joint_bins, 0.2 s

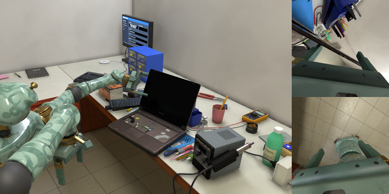R joints 146 4 -86 106 -93 106 -111, 408 49 138, 0 0 -100, 0 -100 0, 110. L joints -40 76 80 51 -42 69 37, 491 776 175, 99 -9 -9, 12 69 71, 110. Torso joints 64. Camera 838 -583 766, -23 87 -43, 96 27 2

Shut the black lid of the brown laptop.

128 129 128 129 128 128 128 255 140 118 125 141 128 132 105 255 128
